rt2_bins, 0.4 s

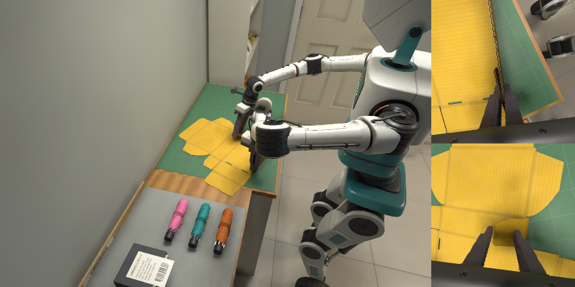R 575 -33 35, 16 20 -97, -15 -96 -22, 44. L 419 146 27, 0 0 -100, -99 14 0, 7. Base. Camera 215 923 851, 34 -67 -66, -89 -46 1

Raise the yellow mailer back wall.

0 132 107 154 98 145 128 167 128 128 128 128 128 128 255 128 128 128
